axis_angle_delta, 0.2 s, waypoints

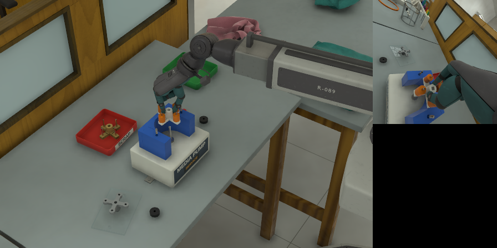R 673 159 206, 1 -1 -100, 72 70 0, 1, tips 16 31 122, 16 62 122, 7 33 70, -8 29 64, -17 31 57. Base. Camera -128 1194 1337, 43 -60 -67, -82 -57 -2

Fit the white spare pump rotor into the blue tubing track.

position: 0.0 0.2 -1.5; rotation: 0.47 0.66 0.59 0.5; gripper: 0.0; thumb: 0.1 1.7 -0.6; index: 0.2 -1.5 -0.4; middle: 0.0 0.0 0.1; ring: 0.0 0.0 -0.1; little: 0.1 0.0 0.1
base: 0.0 0.0 0.0
